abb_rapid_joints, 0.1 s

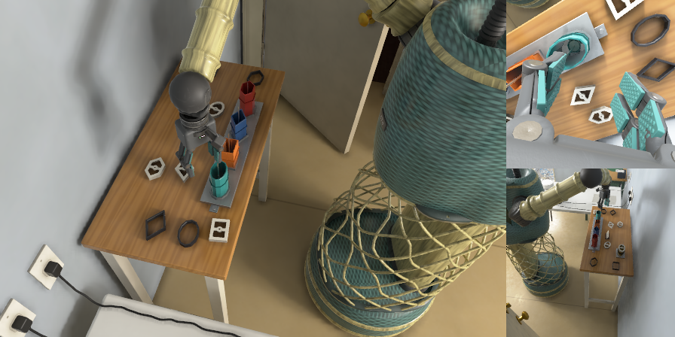R joints 124 12 56 102 -58 -61 -53, 670 99 1004, -1 0 -100, 82 57 -1, 68. Torso joints 630. Base. Camera 539 725 1811, 0 -60 -80, -100 -1 1
MoveAbsJ [124.2,12.0,55.6,102.5,-58.1,-61.4,-53.4], vmax, fine, tool0;
g_MoveTo 68.2;
Set_torso [629.7];
Set_base [0.0,0.0,0.0];

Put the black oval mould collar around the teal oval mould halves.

MoveAbsJ [123.8,4.2,53.8,96.0,-54.2,-59.0,-34.1], vmax, fine, tool0;
Set_base [0.1,0.0,0.0];
